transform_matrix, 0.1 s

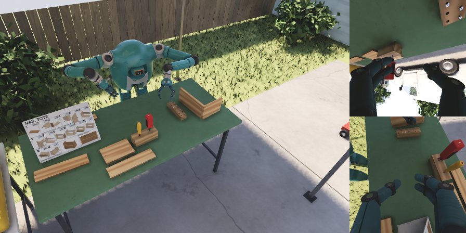R 466 -275 299, 10 60 -79, 100 -5 9, 28, tips 0 -23 146, 12 22 147, -12 22 147. L 543 93 209, 64 -34 -69, 47 88 1, 65, tips 0 42 145, 12 -41 147, -12 -41 147. Base. Camera 1858 -517 1359, -65 34 -68, 43 90 5
right matrix: -0.014 0.995 0.098 0.466 0.799 -0.048 0.599 -0.275 0.601 0.086 -0.795 0.299; gripper: 0.028; thumb: 0.000 -0.023 0.146; index: 0.012 0.022 0.147; middle: -0.012 0.022 0.147
left matrix: -0.601 0.474 0.644 0.543 0.334 0.881 -0.337 0.093 -0.726 0.012 -0.687 0.209; gripper: 0.065; thumb: 0.000 0.042 0.145; index: 0.012 -0.041 0.147; middle: -0.012 -0.041 0.147
base: 0.000 0.000 0.000

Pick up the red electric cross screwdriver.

right matrix: -0.013 0.995 0.098 0.466 0.799 -0.048 0.599 -0.275 0.601 0.086 -0.794 0.299; index: 0.012 0.023 0.147
left matrix: -0.512 0.531 0.676 0.549 0.456 0.834 -0.310 0.082 -0.728 0.150 -0.669 0.206; gripper: 0.066; index: 0.012 -0.041 0.146
